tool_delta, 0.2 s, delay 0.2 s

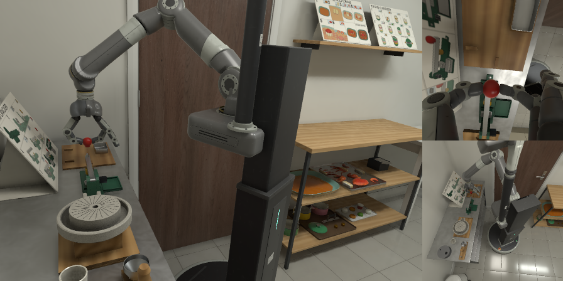R -449 420 1092, 0 100 0, 88 0 48, 27, tips 0 -29 158, 30 105 172, 0 22 160, -30 101 173. Base. Camera 529, 3 32 95, 100 -8 0

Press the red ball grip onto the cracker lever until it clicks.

R455493497499500505485t500512495i500495502m500481491r500494503 B500500500
